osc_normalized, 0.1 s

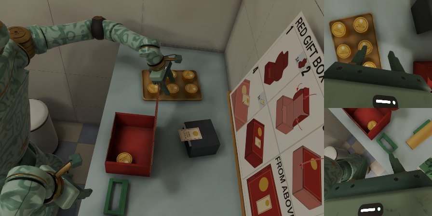R 476 -239 199, 25 44 -86, 87 -50 0, 61. L 699 270 98, 45 4 -89, -20 -97 -15, 61. Base. Camera 660 -527 919, 2 63 -77, 99 9 9

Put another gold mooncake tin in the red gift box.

[0.000, 0.000, 0.000, 0.000, 0.000, 0.000, -0.10, 0.154, 0.096, -0.033, -0.057, -0.016, 0.092, -0.12, 0.000, 0.000, 0.000]
